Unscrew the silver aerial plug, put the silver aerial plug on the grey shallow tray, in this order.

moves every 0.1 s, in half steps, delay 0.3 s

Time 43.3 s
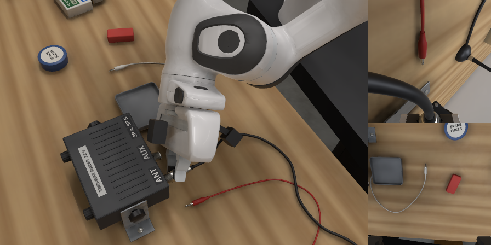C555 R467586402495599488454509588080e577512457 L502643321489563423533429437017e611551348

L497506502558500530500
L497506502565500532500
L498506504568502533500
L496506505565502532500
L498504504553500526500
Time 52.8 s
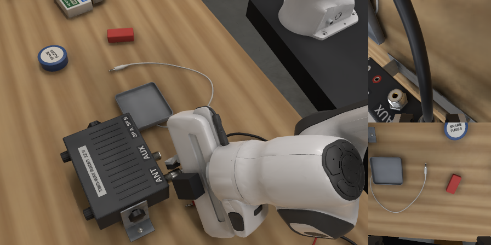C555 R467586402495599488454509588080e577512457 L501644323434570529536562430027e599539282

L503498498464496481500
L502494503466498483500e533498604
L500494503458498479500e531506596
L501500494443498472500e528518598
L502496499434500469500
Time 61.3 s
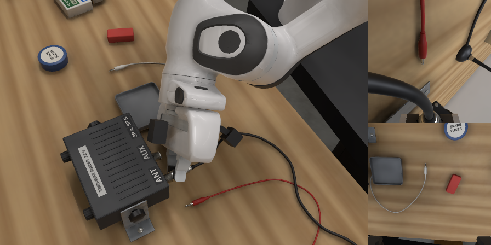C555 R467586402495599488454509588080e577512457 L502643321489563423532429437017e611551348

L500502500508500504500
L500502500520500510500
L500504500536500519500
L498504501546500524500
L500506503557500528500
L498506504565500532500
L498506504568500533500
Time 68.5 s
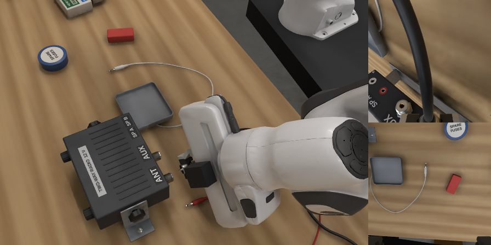C555 R467586402495599488454509588080e577512457 L506643327436572527536559427017e602534288

L497488524478500486500
L482488540477504485500e530504597
L471488555476506483500e521516588
L460492565474508481500e507528576
L450490578474512481500
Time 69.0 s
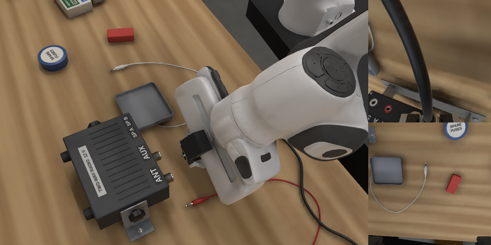C555 R467586402495599488454509588080e577512457 L506640333449586507541532415017e613528319

L446494583477512482500
L448498582483512483500
L453508573491512487500
L459516563499510491500
L471516545504506495500
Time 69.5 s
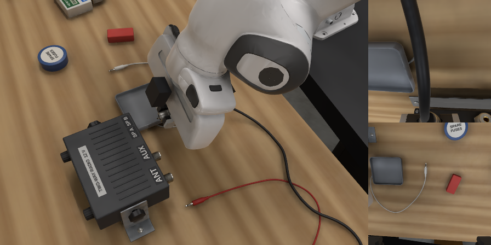C555 R467586402495599488454509588080e577512457 L495639351465593492537506407017e612537333

L483510527503504498500
L491504511
hold
hold
hold
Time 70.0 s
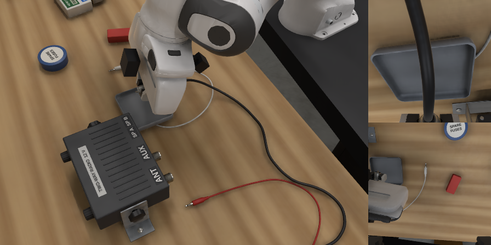C555 R467586402495599488454509588080e577512457 L485641366472596491530499405017e604548338

hold
L499508498
L495520496
L493534493
L493540493
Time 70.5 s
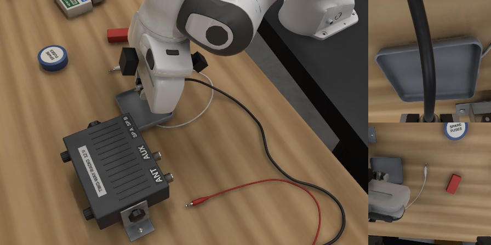C555 R467586402495599488454509588080e577512457 L485642366472596491530500405017e603549338

L494536495
L497528500
L498518501
L500514500500500500510
L499508498
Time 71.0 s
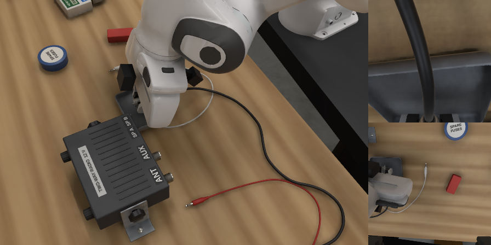C555 R467586402495599488454509588080e577512457 L483651365472596491530500405017e600554338

hold
hold
hold
hold
hold
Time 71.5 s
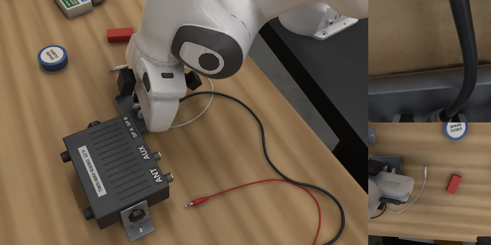C555 R467586402495599488454509588080e577512457 L483653365472596491530500405027e599556338

hold
L503492500
L503482500
L505466504
L510456503500500500540
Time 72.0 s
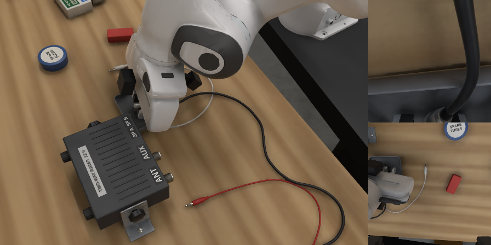C555 R467586402495599488454509588080e577512457 L483653365472596491530500405027e599555338

L516442506500500500540
L523432508500500503540
L531422512497500510540
L538422512495500513540
L535432512495500513528
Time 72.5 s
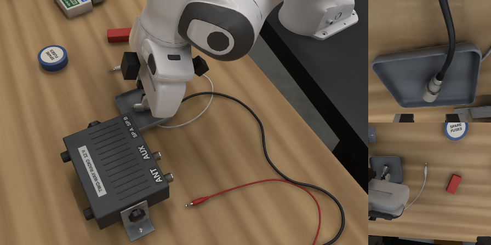C555 R467586402495599488454509588080e577512457 L486641366471595491530500405027e603549337

L527444507495500511500e544466503
L518462504496500505500
L511478505498500504500
L504492499
hold
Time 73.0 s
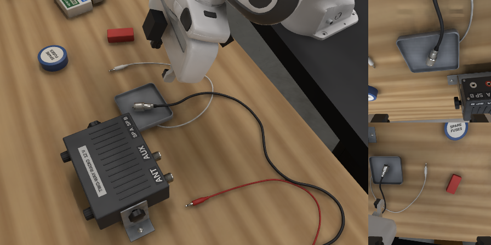C555 R467586402495599488454509588080e577512457 L495623369461591488529501404070e617535337

hold
hold
hold
hold
hold
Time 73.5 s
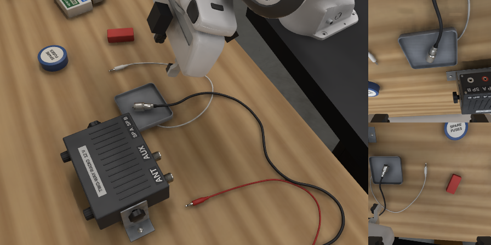C555 R467586402495599488454509588080e577512457 L496621369460591488529500404070e619533337

hold
hold
hold
hold
hold
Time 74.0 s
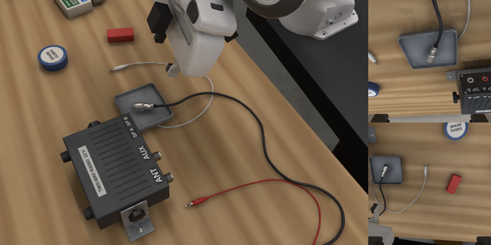C555 R467586402495599488454509588080e577512457 L496621369460591488530500404070e619533337

done
